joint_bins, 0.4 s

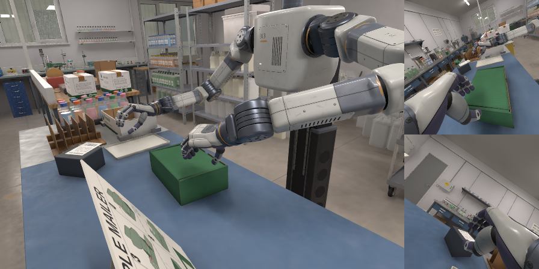R joints 18 42 -33 97 -25 -8 72, 650 -204 133, 71 31 -63, 60 20 78, 31, tips 15 24 125, 21 70 125, 4 70 126, -13 71 121, -27 72 109. L joints 62 68 -81 102 -47 36 130, 498 197 141, -7 -44 -89, -57 75 -33, 47, tips 15 -16 124, 21 -78 125, 4 -78 126, -12 -78 122, -28 -80 109. Torso joints 777. Base. Camera 743 761 428, -37 -86 -35, -91 41 -5

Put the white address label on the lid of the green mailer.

148 90 175 36 120 229 96 82 128 128 128 128 128 128 128 128 128 128 128 128 128 128 128 150 105 121 111 102 169 124 124 128 128 128 128 128 128 128 128 128 128 128 128 128 128 128 128 128 128 128
